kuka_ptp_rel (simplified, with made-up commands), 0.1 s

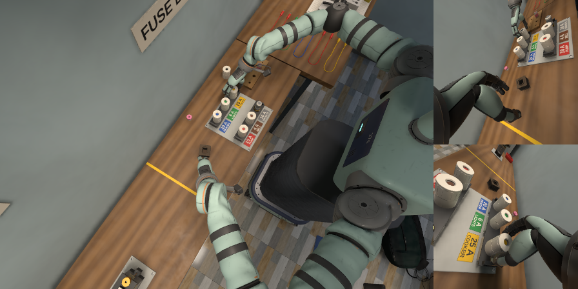R joints 74 47 -71 88 100 -53 4, 544 -69 73, 0 -1 -100, 45 89 -1, 47, tips 13 10 104, 18 69 105, 4 69 106. L joints 67 97 -71 119 107 -42 8, 450 302 151, 0 0 -100, -76 65 0, 46, tips 13 -10 104, 18 -69 105, 4 -69 105. Torso joints 251. Base. Camera 370 397 860, 14 -27 -95, -86 -51 2

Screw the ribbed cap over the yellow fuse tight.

R: PTP_REL {A1 0.20, A2 -3.24, A3 2.41, A4 -6.75, A5 9.54, A6 -9.42, A7 -13.85}
R: GRIP(47.1)
